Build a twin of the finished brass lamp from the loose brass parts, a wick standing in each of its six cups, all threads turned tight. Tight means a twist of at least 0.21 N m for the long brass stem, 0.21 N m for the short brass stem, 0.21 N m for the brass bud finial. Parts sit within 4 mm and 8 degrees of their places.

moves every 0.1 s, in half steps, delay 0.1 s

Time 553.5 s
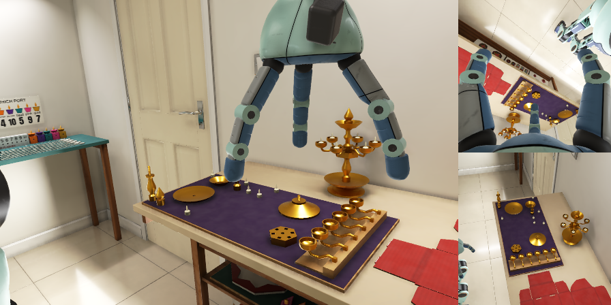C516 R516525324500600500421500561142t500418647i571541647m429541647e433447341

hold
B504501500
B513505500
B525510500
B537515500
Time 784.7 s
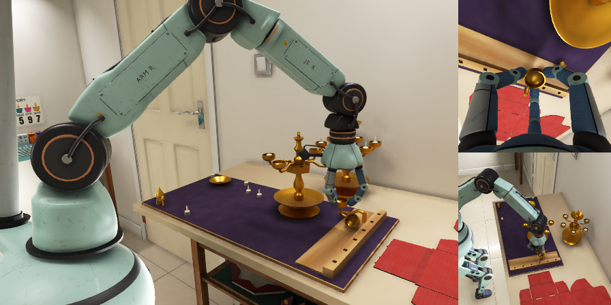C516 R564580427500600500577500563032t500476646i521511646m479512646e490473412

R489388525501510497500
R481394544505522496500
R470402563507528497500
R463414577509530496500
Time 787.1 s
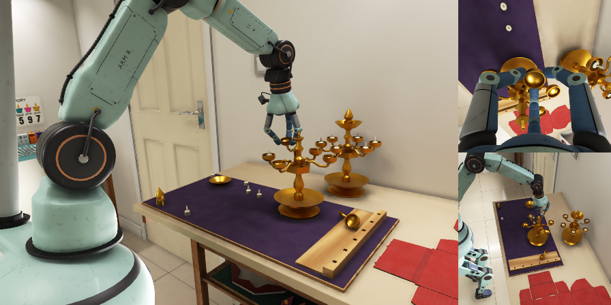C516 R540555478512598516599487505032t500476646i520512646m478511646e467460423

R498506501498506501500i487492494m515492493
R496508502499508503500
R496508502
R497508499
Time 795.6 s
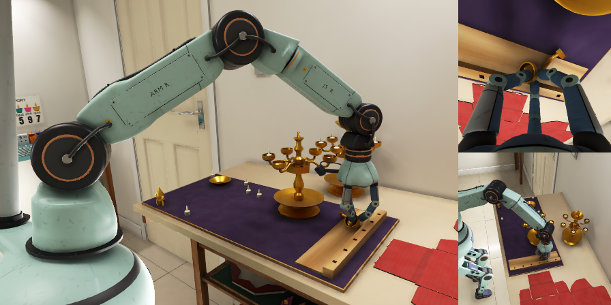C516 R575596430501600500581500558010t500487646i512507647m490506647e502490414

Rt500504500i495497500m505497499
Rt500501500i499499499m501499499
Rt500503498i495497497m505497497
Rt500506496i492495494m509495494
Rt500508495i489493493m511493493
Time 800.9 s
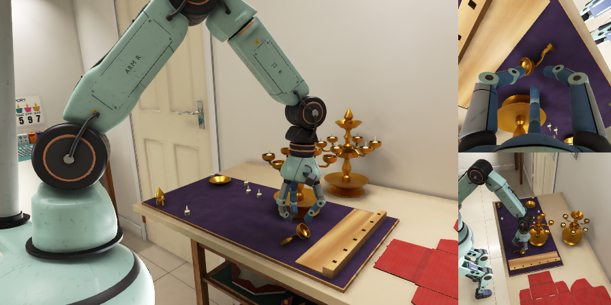C516 R536588423492599494413495549036t500474646i523513647m478513647e480465413

R500486500
R500496500
hold
hold
hold
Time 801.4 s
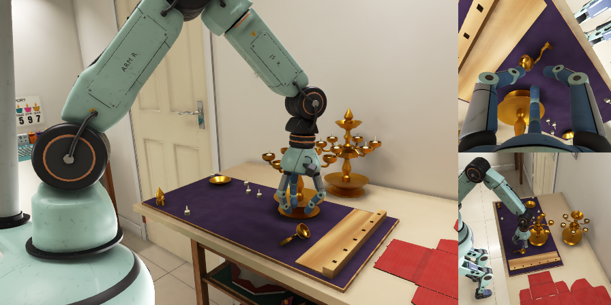C516 R536585423491599494413495549036t500474646i523513647m478513647e479464412

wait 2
R504484498501504502500t500495500i504503500m495502500
R509470496503510505500
R511476495506520508500m496502500
R511492495506530513500
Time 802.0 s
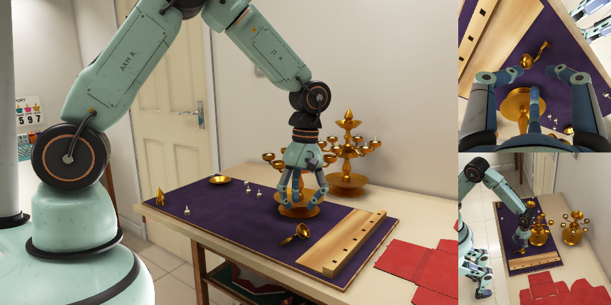C516 R537581422487599497418491556045t500469646i526515647m474515647e480464411

R511500495508536516500
R510504493507536519500
R508504494505534520500
R509504496505534520500
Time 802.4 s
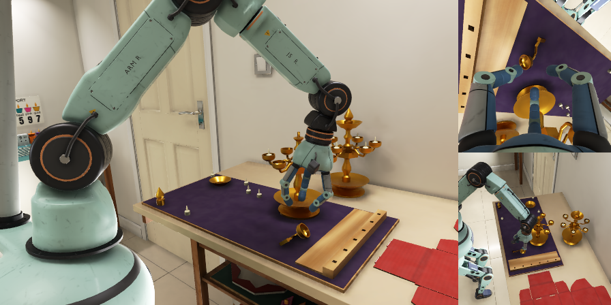C516 R539581421475596507438478575046t500469646i526516647m473515647e486469408

R509504496505534520500
R508504494503534521500
R510502493501534522500
R510504493499534522500
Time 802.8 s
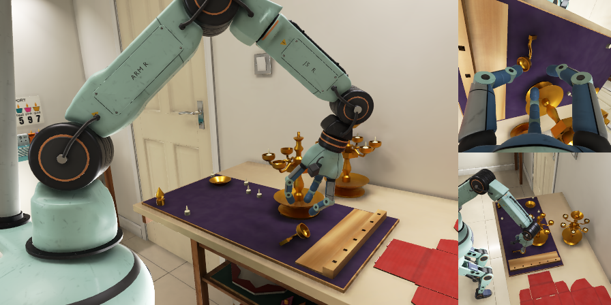C516 R540581420463591517464469588046t500469646i526516647m473515647e493475405

R508504494498532525500
R509504496498530525500
R509504496498530525500
R508504494497530526500
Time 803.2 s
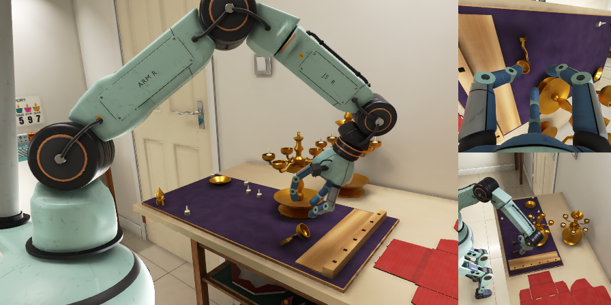C516 R542582419452584526492466594046t500469646i526516647m473515647e500482402

R508506494495530527500
R509508496495528527500
R508512494497520521500
R508518494498514514500
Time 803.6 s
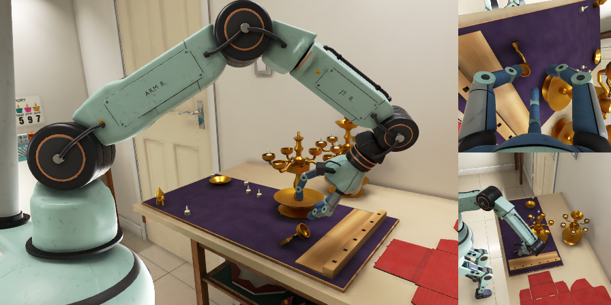C516 R544583418443575533517471594046t500469646i526516647m473515647e506491398

R505528497499508507500
R502536499
R500536500
R498528501
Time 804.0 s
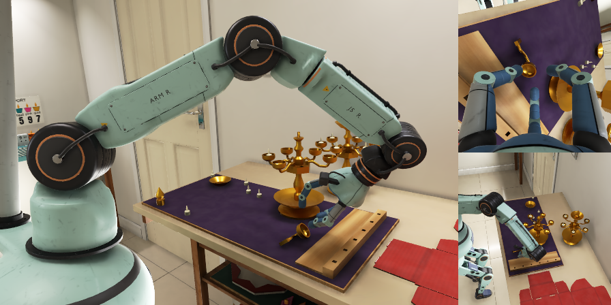C516 R544590418441573535521472594046t500469646i526516647m473515647e509497398

R498516501
hold
hold
hold
hold
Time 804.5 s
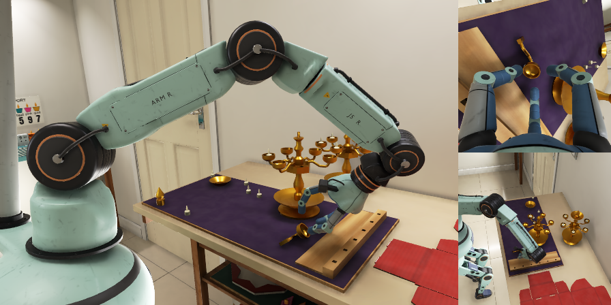C516 R544592418442573535521472594046t500469646i526516647m473515647e510498398

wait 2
R495512504
R490526507498500501500
R486528509
R486522509
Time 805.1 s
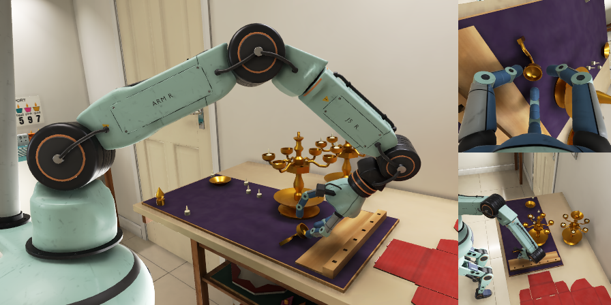C516 R542596419441573535521472594046t500469646i526516647m473515647e510499399

R487518506
R489514505500500500500
R495508503
hold
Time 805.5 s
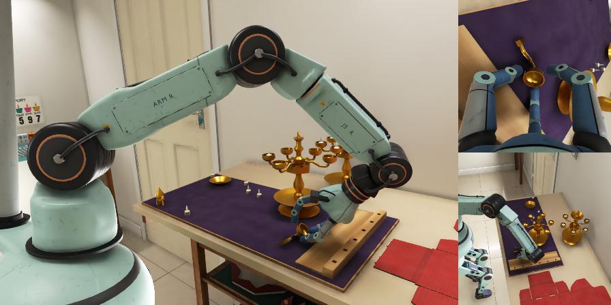C516 R540599420441573535521472594045t500469646i526516647m474516646e510499400

hold
hold
Rt500511500i491494499m508494500
Rt500503499i495497498m504497499
R498500501t500508497i488493495m511493495
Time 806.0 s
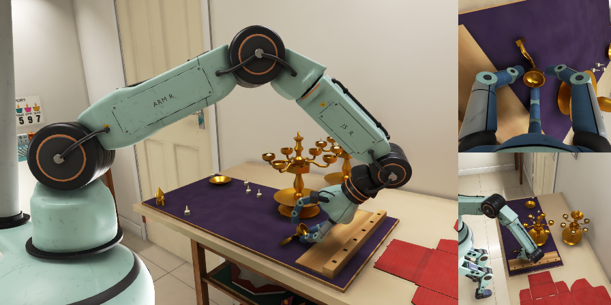C516 R540600420441573535521472594035t500474647i522513646m478513647e510499400

Rt500511495i485491493m516490492
Rt500510497i489494496m512493495
Rm511494496
hold
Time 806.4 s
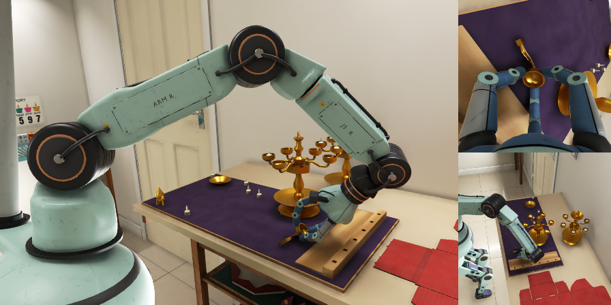C516 R540600420441573535521472594032t500475646i520511645m479512645e510499400

hold
R500478500
R500458500
R500458500495500494500
R500466500491500486500i489493495m512492495
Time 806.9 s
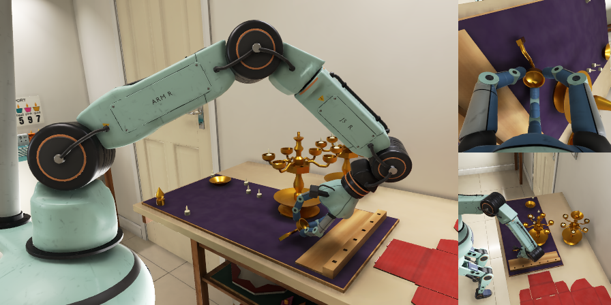C516 R540594420442574534521473594032t500475646i520512645m479512646e508494400

R498474501487498477500t500511496i487492494m514491494
R498482501483498473500t500512495i486491493m516490493
R497484503482500471500t500513494i485491492m517490492
R496484502481500469500
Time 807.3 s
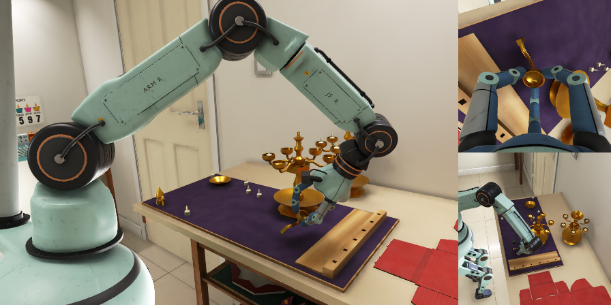C516 R540589420456586526516479597032t500475646i520511645m479512646e499481403

R498484501481500469500m516490492
R496486502481500469500
R496488502481500469500
R496488502481500469500
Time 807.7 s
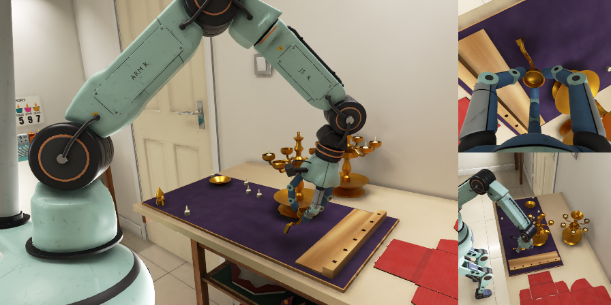C516 R540587420478597513513490599031t500475645i520511645m479512646e487469407

R496486502481500469500
R496488502483500473500
R499492503490500483500
hold
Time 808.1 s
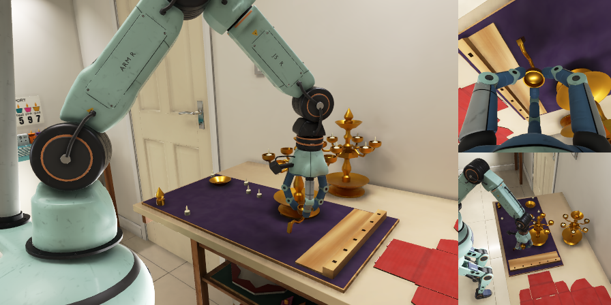C516 R540585420499600501512500599031t500475645i520511645m479512646e478463410

hold
hold
hold
hold
hold
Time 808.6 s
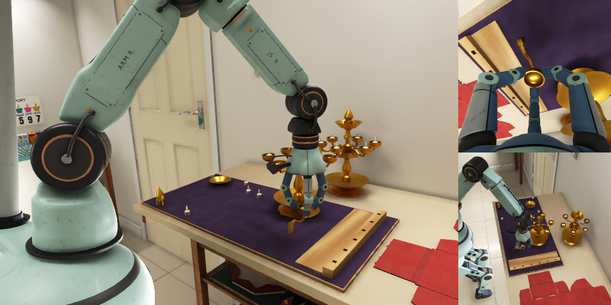C516 R540584421500600500512500599031t500475645i520511645m479512646e478463410

R500472500
R501446502498504501500
R503436505496524502500
R506438513495546504500
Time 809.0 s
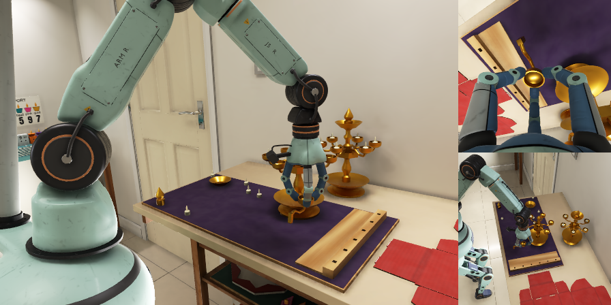C516 R540575421500600499519501598031t500475645i520511645m479512646e474460409

R510442517495564504500
R511450519494570505500
R511452519492574506500
R511452519491576504500
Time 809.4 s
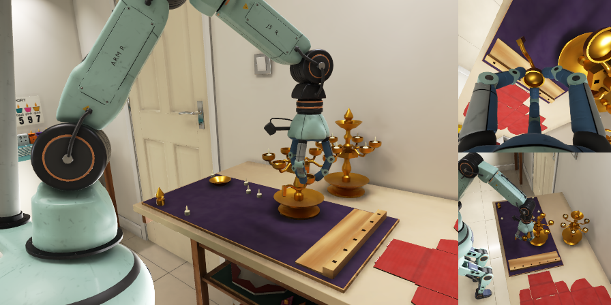C516 R542563425495600495566507575031t500475645i520511645m479512646e472459410

R511452519490574502500
R511452519488574503500i486490493
R511452519488574503500
R512454521487574501500
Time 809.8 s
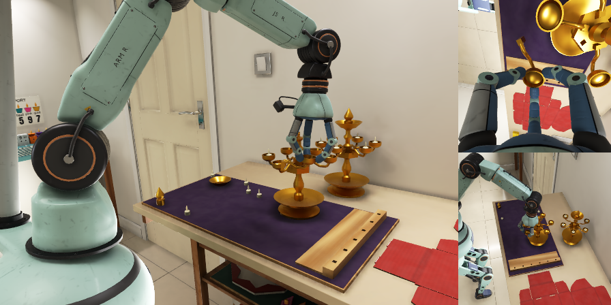C516 R545552429489599491595513527032t500475645i520511645m479512646e474460411

R512452521485574500500
R513454523484572499500
R514456525484572499500
R514458525483572497500
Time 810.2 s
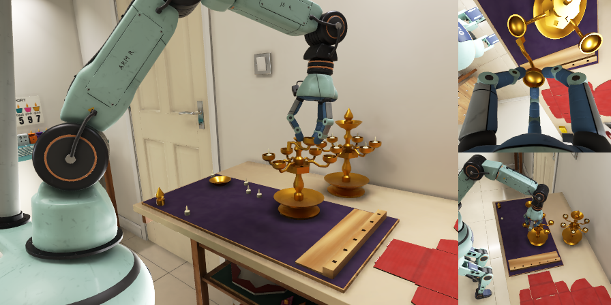C516 R547542434484598487595512471032t500475645i520510645m479512646e477463414

R514474526483566497500
R514496526486556498500
R508542516491532500500
R503580505497512499500
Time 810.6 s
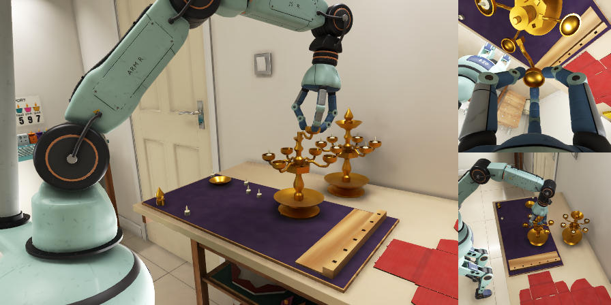C516 R550542439480597484576505435032t500475645i520510645m479512646e483469417

R500576500
R497554499m515489492
R497526499
R499508498
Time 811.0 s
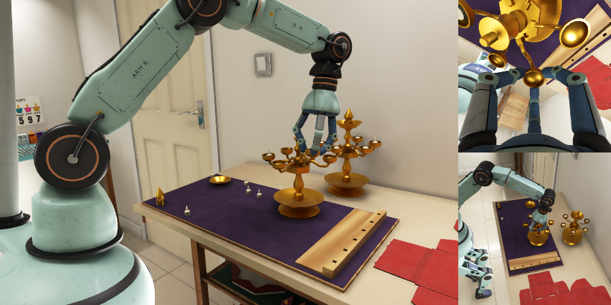C516 R550555439480597484575505434032t500475645i520510645m479511646e485471418

hold
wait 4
R501502502
R503506501500498500500
R504508500
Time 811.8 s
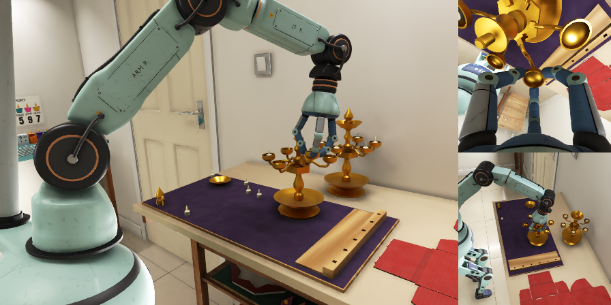C516 R550556439480597485576505435032t500475645i520510645m479511646e485471418

R502508499
R503506501
R507504501
R505504502501500497500
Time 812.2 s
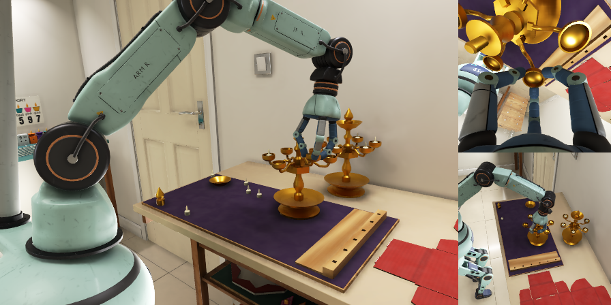C516 R551557439480597484576505435032t500475645i520510645m479511646e486472419

R498504501504500494500
R493504499507500490500
R491506495509500487500
R494504496510500489500
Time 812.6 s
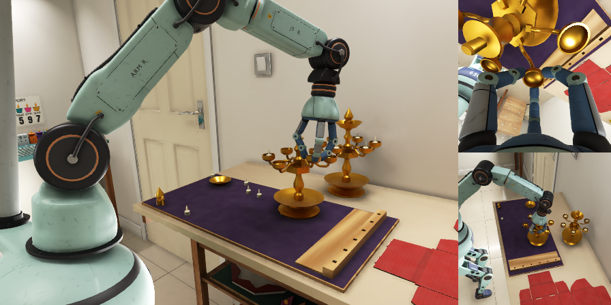C516 R550559439487599489576503436032t500475645i520510645m479511645e482468417

R495502498507500492500
hold
hold
R500500500
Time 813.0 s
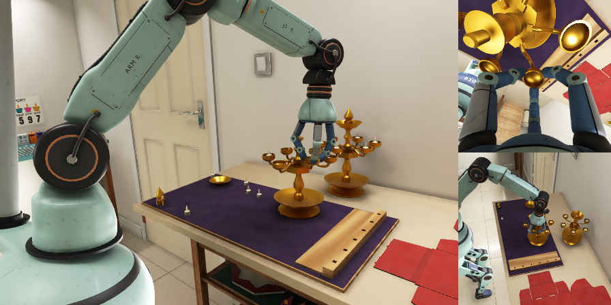C516 R550559438490599492576502436032t500475645i520510645m479511645e480466416

hold
hold
R497502499503500497500
R497504497506502493500
R496506495506502493500
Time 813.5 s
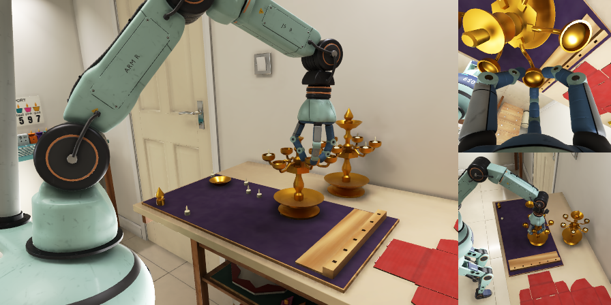C516 R549560438493600494576501435032t500475645i520510645m479511645e478465415

R497508497
R500508500502500499500
R500506500503500501500
R500504500
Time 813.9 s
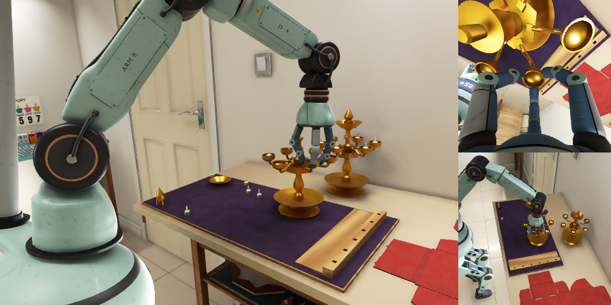C516 R549561438494600496576502435032t500475645i520510645m479511645e478464415

R500502500
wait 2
R500500500t500508497i492495496m508494496
Rt500501500i499499500m501499500
Rt500498500i502501500m498501500
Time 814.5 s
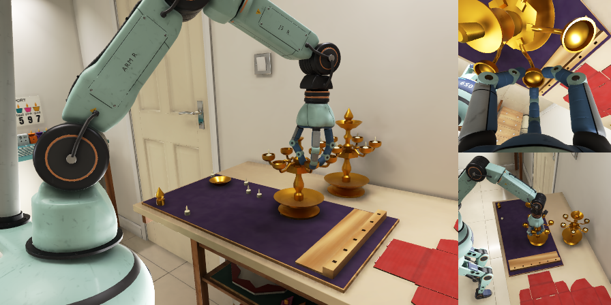C516 R549562438494600496576502435032t500474646i520511645m479511646e478464415

Rt500496500i503502500m497502500
R500498500t500494500i507504500m495503500
R500492500m494504500
R499472503i505503501
